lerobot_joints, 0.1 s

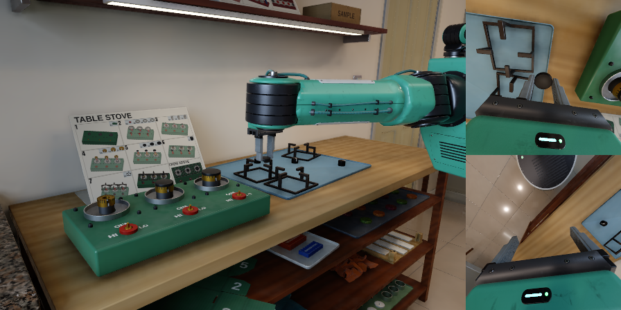R joints 116 53 -80 135 -56 100 -78, 341 -198 295, 0 0 -100, 28 96 0, 110. L joints 72 93 -70 121 91 -91 46, 411 496 117, 0 0 -100, -32 95 0, 37. Torso joints 568. Base. Camera -522 961 381, 91 -35 -24, -36 -93 0
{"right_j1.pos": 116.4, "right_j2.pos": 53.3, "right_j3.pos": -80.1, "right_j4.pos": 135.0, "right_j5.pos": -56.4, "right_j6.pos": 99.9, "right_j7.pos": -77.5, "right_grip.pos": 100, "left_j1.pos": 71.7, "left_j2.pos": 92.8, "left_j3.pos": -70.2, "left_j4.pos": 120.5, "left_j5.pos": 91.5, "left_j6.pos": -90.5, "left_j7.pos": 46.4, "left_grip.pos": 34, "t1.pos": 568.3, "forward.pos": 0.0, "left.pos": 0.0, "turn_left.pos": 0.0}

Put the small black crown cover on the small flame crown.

{"right_j1.pos": 116.3, "right_j2.pos": 53.2, "right_j3.pos": -80.2, "right_j4.pos": 135.0, "right_j5.pos": -56.6, "right_j6.pos": 99.8, "right_j7.pos": -77.5, "right_grip.pos": 100, "left_j1.pos": 74.8, "left_j2.pos": 98.5, "left_j3.pos": -73.5, "left_j4.pos": 116.8, "left_j5.pos": 92.7, "left_j6.pos": -90.1, "left_j7.pos": 37.1, "left_grip.pos": 24, "t1.pos": 569.5, "forward.pos": 0.1, "left.pos": 0.0, "turn_left.pos": 0.0}
